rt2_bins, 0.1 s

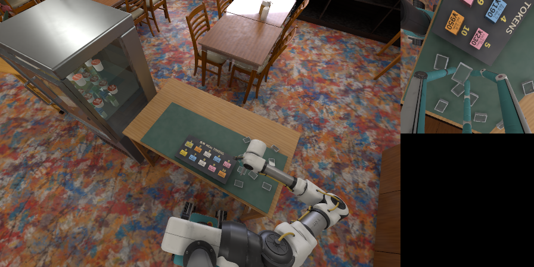R 434 -174 74, 1 0 -100, 96 -29 1, 32, tips 0 -38 201, 14 6 200, -12 6 200. Base. Camera 47 6 1128, 47 11 -88, 23 -97 0

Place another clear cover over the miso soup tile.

0 128 128 128 128 128 128 229 128 128 128 128 128 128 128 128 128 128 128 128
